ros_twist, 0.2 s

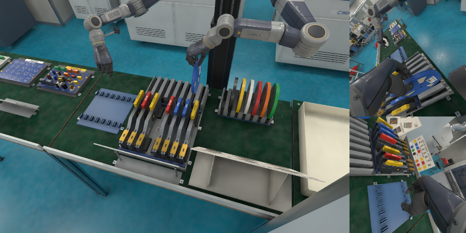R 444 -500 1011, 13 -13 -98, 71 71 0, 16, tips 15 25 124, 15 68 125, 6 43 74, -10 40 66, -21 39 59. L 333 -68 1066, -1 1 -100, 0 100 1, 9, tips 15 -34 124, 24 -59 125, 6 -58 125, -10 -42 56, -22 -41 51. Base. Camera 1101 116 1716, -55 -23 -80, -31 95 -7

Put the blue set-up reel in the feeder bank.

right_twist: {linear: {x: 0.000, y: 0.000, z: 0.000}, angular: {x: 0.00, y: 0.00, z: 0.00}}
right_gripper: {position: 0.015}
right_thumb: {thumb_x: 0.000, thumb_y: 0.000, thumb_z: 0.000}
right_index: {index_x: 0.000, index_y: 0.000, index_z: 0.000}
right_middle: {middle_x: 0.000, middle_y: 0.000, middle_z: 0.000}
right_ring: {ring_x: 0.000, ring_y: 0.000, ring_z: 0.000}
right_little: {little_x: 0.000, little_y: 0.000, little_z: 0.000}
left_twist: {linear: {x: -0.002, y: -0.025, z: -0.067}, angular: {x: 0.00, y: 0.00, z: 0.00}}
left_gripper: {position: 0.000}
left_thumb: {thumb_x: 0.000, thumb_y: 0.000, thumb_z: 0.000}
left_index: {index_x: 0.000, index_y: 0.000, index_z: 0.000}
left_middle: {middle_x: 0.000, middle_y: 0.000, middle_z: 0.000}
left_ring: {ring_x: 0.000, ring_y: 0.000, ring_z: 0.000}
left_little: {little_x: 0.000, little_y: 0.000, little_z: 0.000}
cmd_vel: {linear: {x: 0.000, y: 0.000}, angular: {z: 0.00}}
